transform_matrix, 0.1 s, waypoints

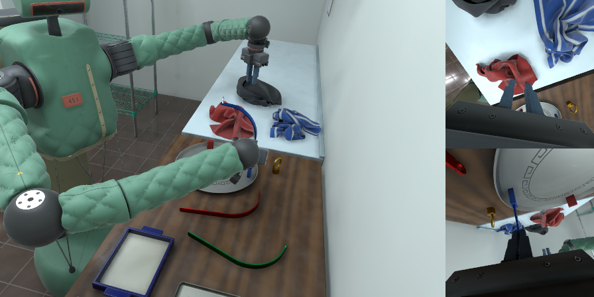R 761 187 109, -23 81 -54, -96 -27 1, 3. L 560 517 214, 0 0 -100, 96 -28 0, 22. Base. Camera 1115 -634 716, -41 72 -56, 84 54 8
right matrix: 0.141 -0.963 -0.232 0.761 -0.516 -0.271 0.812 0.187 -0.845 0.005 -0.535 0.109; gripper: 0.003
left matrix: 0.277 0.961 0.003 0.560 0.961 -0.277 0.000 0.517 0.000 0.003 -1.000 0.214; gripper: 0.022
base: 0.000 0.000 0.000

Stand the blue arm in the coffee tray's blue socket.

right matrix: 0.142 -0.962 -0.233 0.761 -0.514 -0.273 0.813 0.186 -0.846 0.005 -0.534 0.102; gripper: 0.000
left matrix: 0.277 0.961 0.003 0.560 0.961 -0.277 -0.001 0.518 0.000 0.003 -1.000 0.214
base: 0.000 0.000 0.001
